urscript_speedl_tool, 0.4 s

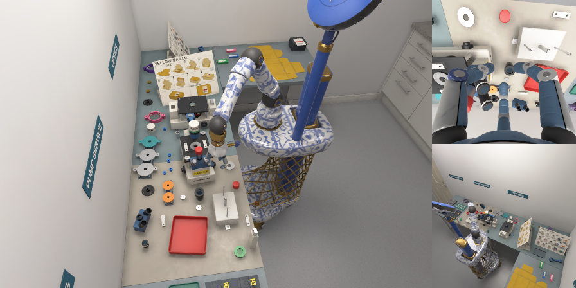R 11 1054 817, 1 100 1, -31 2 -95, 39, tips 0 -27 147, 24 14 147, -24 14 147. Base. Camera 2093, 0 75 66, 100 0 0

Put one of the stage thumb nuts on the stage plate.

speedl(in_tool([-0.076, 0.208, 0.140, -0.02, -0.01, 0.99]), a=5)
rq_move(184)
set_thumb([0.000, 0.000, 0.000])
set_index([0.000, 0.000, 0.000])
set_middle([0.000, 0.000, 0.000])
set_base([0.000, 0.000, 0.000])
